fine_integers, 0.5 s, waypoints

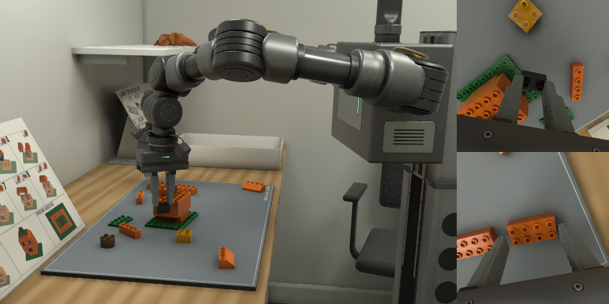R 631 -233 839, 0 0 -100, 88 -47 0, 61. L 598 136 869, 0 0 -100, 93 37 0, 24. Base. Camera 533 1391 1242, -7 -98 -20, -100 6 2
63118,-23289,83930,26957,16102,-13,6138,59814,13599,86929,17618,25978,-28,2421,0,0,0

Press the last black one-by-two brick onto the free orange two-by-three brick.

63111,-23305,83928,26957,16103,-7,6139,60207,8087,91625,24670,19479,-13,0,-2,0,2
